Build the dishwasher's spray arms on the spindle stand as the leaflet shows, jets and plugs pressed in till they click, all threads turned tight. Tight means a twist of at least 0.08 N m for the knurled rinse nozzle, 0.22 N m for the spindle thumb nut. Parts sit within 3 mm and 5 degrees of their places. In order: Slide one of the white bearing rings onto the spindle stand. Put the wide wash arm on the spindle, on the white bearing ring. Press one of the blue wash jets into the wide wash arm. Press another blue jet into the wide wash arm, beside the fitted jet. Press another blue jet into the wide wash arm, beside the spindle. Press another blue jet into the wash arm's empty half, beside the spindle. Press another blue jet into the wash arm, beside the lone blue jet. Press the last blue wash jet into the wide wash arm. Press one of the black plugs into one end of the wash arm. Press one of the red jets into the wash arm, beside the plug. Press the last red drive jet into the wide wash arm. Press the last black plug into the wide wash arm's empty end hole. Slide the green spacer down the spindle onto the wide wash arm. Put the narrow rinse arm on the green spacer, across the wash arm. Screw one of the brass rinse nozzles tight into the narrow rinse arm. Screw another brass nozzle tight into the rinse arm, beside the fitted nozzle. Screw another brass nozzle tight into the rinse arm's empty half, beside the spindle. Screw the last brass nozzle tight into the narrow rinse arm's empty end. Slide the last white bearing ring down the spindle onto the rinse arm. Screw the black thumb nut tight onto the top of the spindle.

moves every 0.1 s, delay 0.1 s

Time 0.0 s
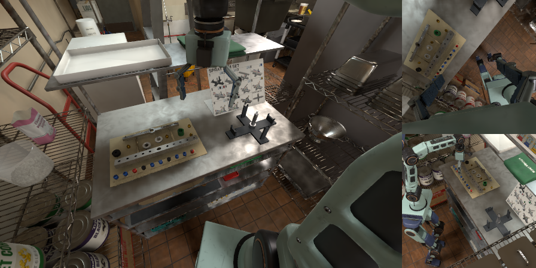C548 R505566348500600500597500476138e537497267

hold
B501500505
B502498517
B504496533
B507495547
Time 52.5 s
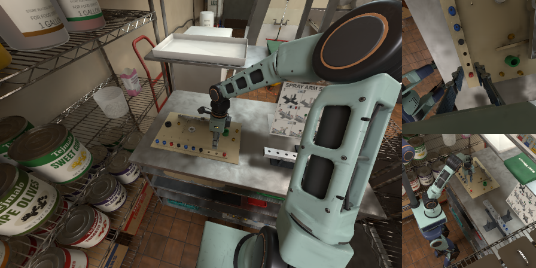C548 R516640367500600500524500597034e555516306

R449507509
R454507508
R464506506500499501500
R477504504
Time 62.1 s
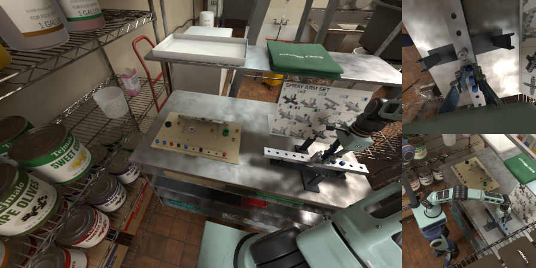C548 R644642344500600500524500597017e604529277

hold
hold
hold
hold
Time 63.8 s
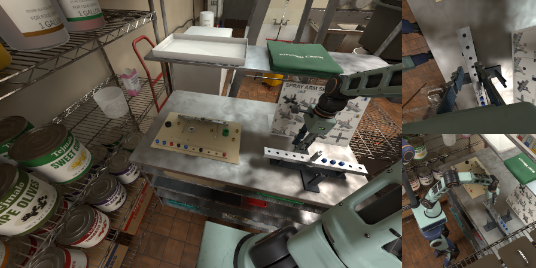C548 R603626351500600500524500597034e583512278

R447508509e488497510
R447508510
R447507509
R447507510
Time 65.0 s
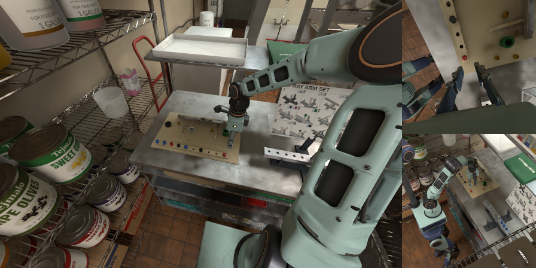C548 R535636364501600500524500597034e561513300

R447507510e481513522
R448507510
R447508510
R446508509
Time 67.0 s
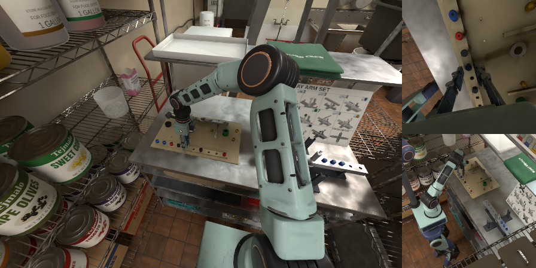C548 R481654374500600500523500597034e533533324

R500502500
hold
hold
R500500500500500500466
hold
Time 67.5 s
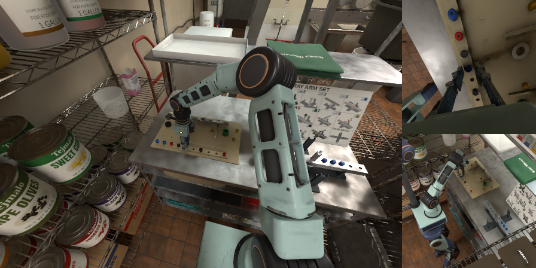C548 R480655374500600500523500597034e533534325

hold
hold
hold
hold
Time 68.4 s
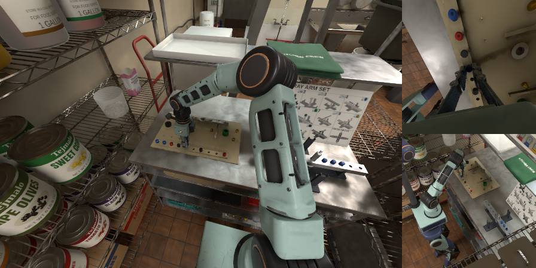C548 R481653374500600500523500597017e533533324

R530470494e524478483
R542481493e530481483
R550493492e530485484
R552498491
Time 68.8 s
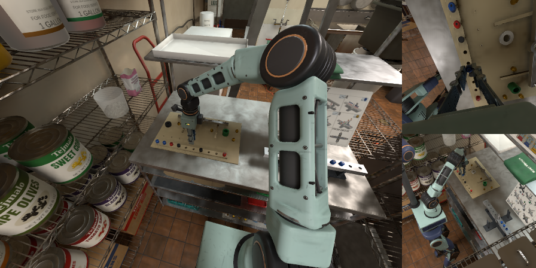C548 R492641372500600501523499597017e543524317

R553498491
R553498491
R552498491
R552498491
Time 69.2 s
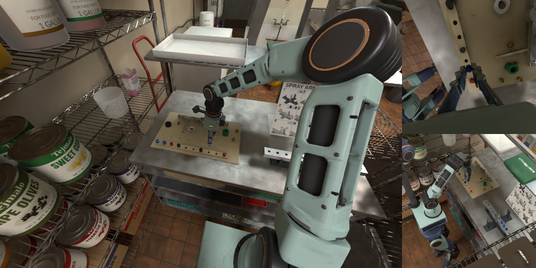C548 R515640368499600500523500597017e555518308

R553498491
R552498491
R552498491
R553498491500501499500
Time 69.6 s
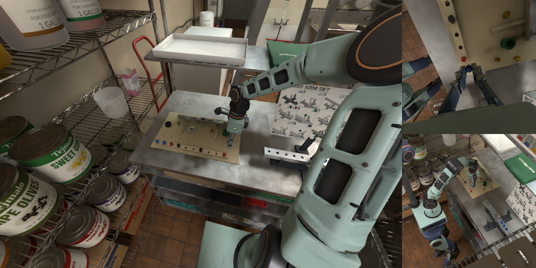C548 R538639364499600500523500597017e564514300

R553497492e521498483
R553498491
R553499491
R552498491
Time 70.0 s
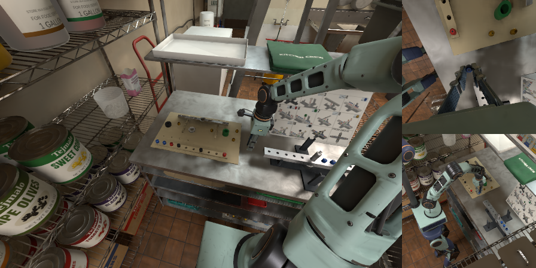C548 R562638360499600500524500597017e574513292

R552498491
R552499491
R552499491
R552499492
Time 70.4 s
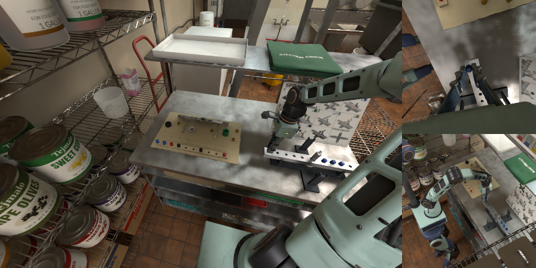C548 R585637356499600500524500597017e582514285

R552499491
R552499491
R548500491
R536500494
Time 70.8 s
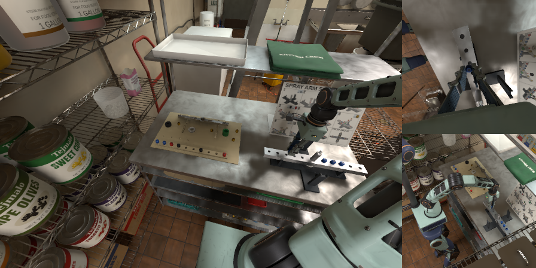C548 R608637352499600500524500597017e590517281

R522500497e510507496
R511499499
hold
hold
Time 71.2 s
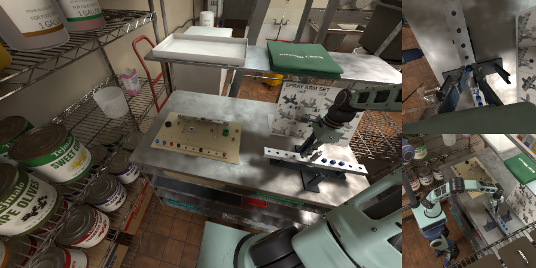C548 R619636350499600500524500597017e595520279

hold
hold
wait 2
R504504499
R508508498
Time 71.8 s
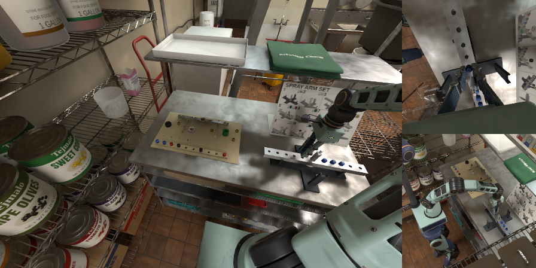C548 R619637350500600500524500597017e595520279

R507509498
R503508499
R500507500
R499506501
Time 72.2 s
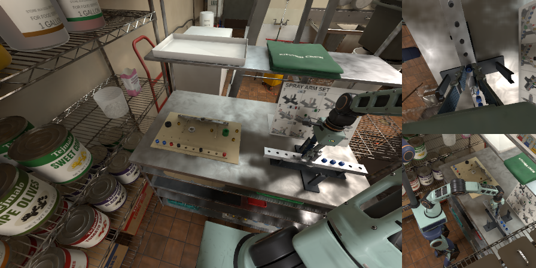C548 R622640349500600500524500597017e597522279

R500504500
hold
hold
hold
R500503500
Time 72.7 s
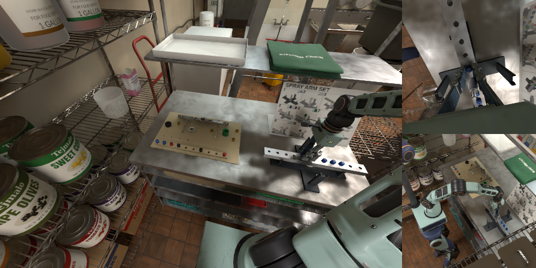C548 R622642349500600500524500597017e597523280

R500506500
R500508500
R500510500
R500510500
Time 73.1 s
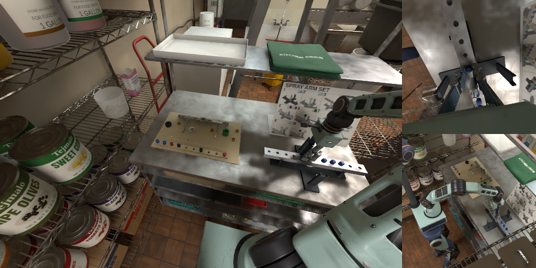C548 R622643350500600501524499597017e598523281

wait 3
R500506500
R500503500
R500499500
R500496500
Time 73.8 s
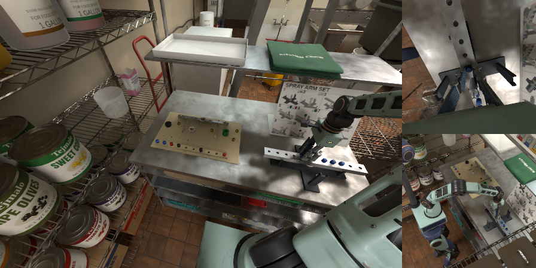C548 R622642349500600500524500597017e597523280

R500495500
R500496500
hold
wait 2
R500499500500500500510
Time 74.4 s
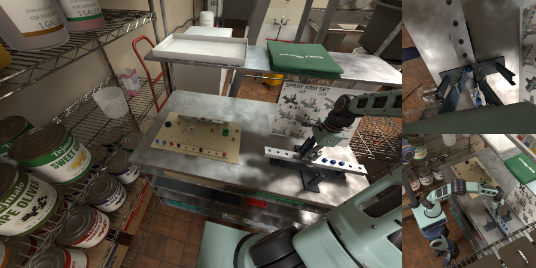C548 R622642349499600500524500597017e597523280

hold
hold
hold
hold
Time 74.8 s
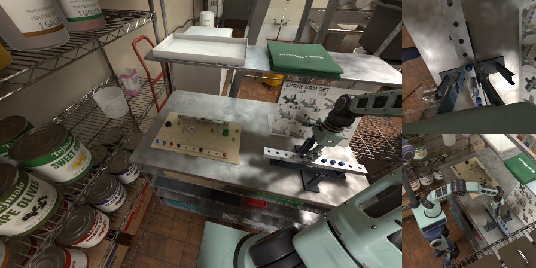C548 R622641349499600500524500597028e597523280

hold
R491490501499500500506
R480481503
R465486507500500499500
R452496509
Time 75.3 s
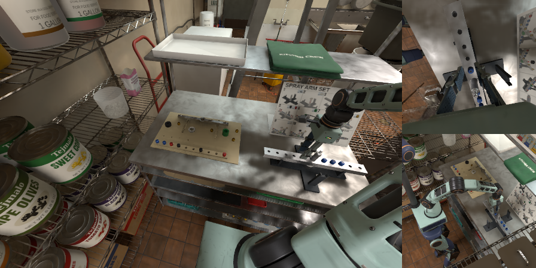C548 R616636350500600500524500597034e594520280

R447501510
R447502510
R447503510500500501500
R448503510
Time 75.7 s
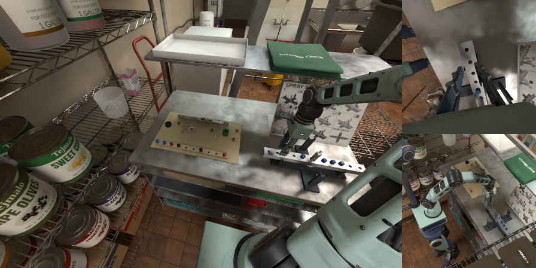C548 R593636355501600500524500597034e584515284

R447503509e486498512
R447502509
R447502510
R447503510
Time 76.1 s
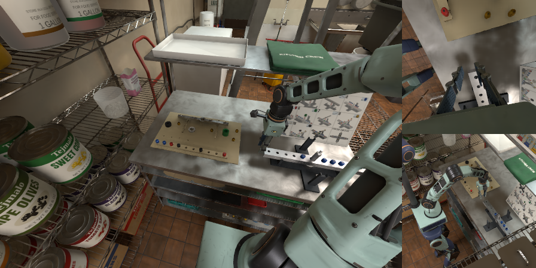C548 R569638359500600500524500597034e577513289

R447503510
R447503510
R447503510
R447503510
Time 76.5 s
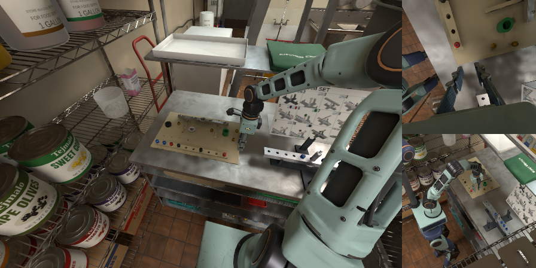C548 R546639363501600500524500597034e568514297

R447502509
R447502510
R448503510
R447503510
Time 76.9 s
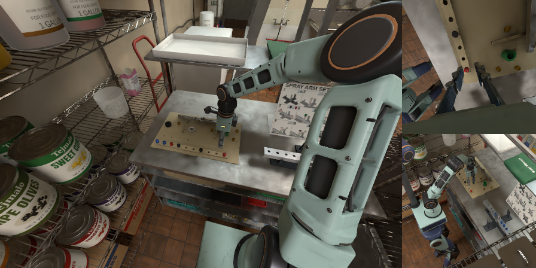C548 R522640368501600500524500597034e558516306

R448503510e479513520
R447503509
R447503509
R447502510
